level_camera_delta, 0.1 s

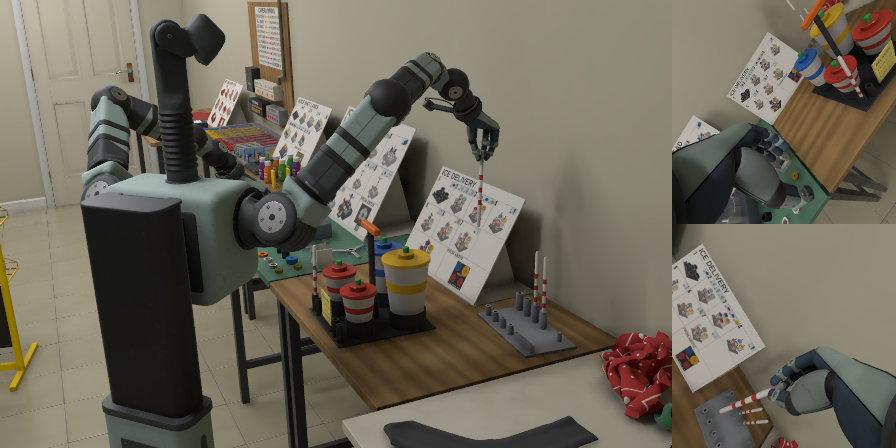R 315 400 1689, 1 100 1, 83 -1 56, 2, tips 13 33 104, 20 47 105, 5 48 105, -8 35 51. L -239 584 1919, 0 100 3, -97 1 -25, 54, tips 13 -6 104, 18 -72 106, 3 -73 105, -10 -73 102. Base. Camera 813, -2 31 95, 100 5 0

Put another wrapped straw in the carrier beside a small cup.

R448487507500500500498t500503499i500499500m500499500r500500500 L500501501t500500500i500500500m500500500r500501500
